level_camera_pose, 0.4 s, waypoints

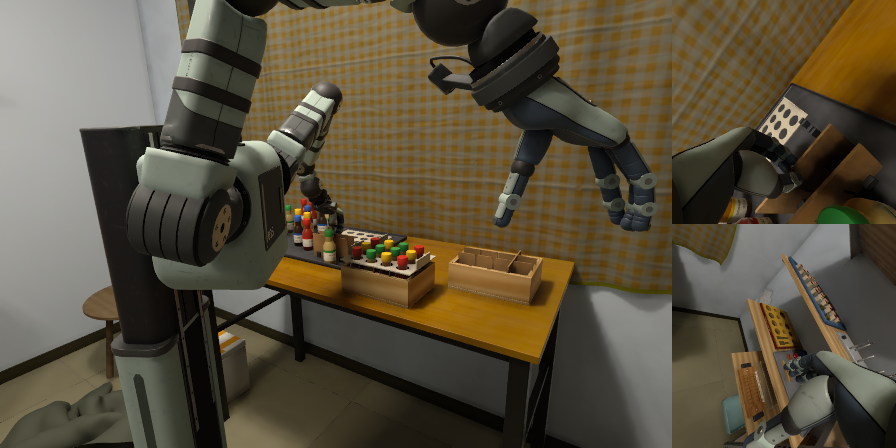R 194 92 333, 0 100 0, 100 0 -10, 81, tips 13 -10 103, 18 89 104, 3 90 105, -11 90 102. L -16 386 1283, 0 100 0, -59 0 -80, 9, tips 13 -29 105, 20 -51 105, 5 -50 106, -8 -34 55. Base. Camera 472, -1 27 96, 100 4 0
R548523333500600500600500490081t500500500i500500500m500500500r500500500 L496597571500600500441500420009t500500500i500500500m500500500r500500500 B500500500

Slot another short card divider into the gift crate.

L496598571501600500441501419000t500495500i500508500m500506500r500500499
